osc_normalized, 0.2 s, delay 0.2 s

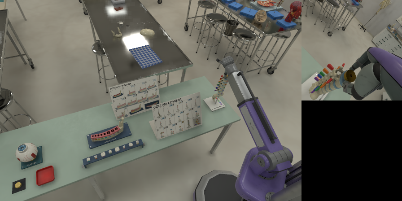R 509 -502 361, 0 0 -100, -39 -92 0, 10, tips 16 27 121, 15 70 123, 7 33 76, -8 28 69, -17 30 59. Base. Camera 402 798 1390, 34 -55 -76, -83 -56 3

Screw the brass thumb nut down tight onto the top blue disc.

[0.001, 0.001, -0.002, 0.009, 0.007, 0.623, 0.57, 0.000, 0.000, 0.000, 0.000, -0.012, -0.002, 0.000, 0.003, 0.008, 0.000, 0.002, 0.007, -0.003, 0.003, 0.019, 0.000, 0.000, 0.000]
